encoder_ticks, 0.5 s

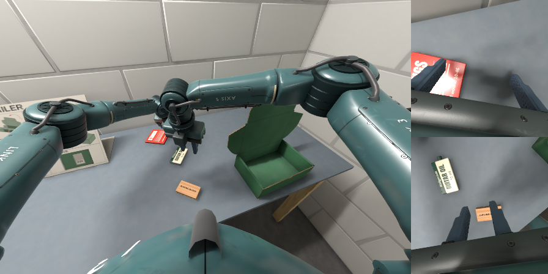R joints 102 4 -99 90 -87 84 -78, 435 55 164, 15 -5 -99, -29 -96 0, 34. L joints 88 19 -113 51 89 -47 30, 699 175 52, 45 -5 -89, -13 -99 -1, 110. Torso joints 374. Base. Head 0 42. Camera 113 0 509, 74 0 -67, 0 -100 0
3203,2090,919,3071,1053,3000,1163,34,3048,2264,768,2628,3060,1517,2392,110,374,0,0,2048,2047,2527

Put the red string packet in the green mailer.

3203,2089,919,3068,1053,3000,1161,34,3024,2285,736,2645,3049,1563,2417,110,374,0,0,2048,2047,2527
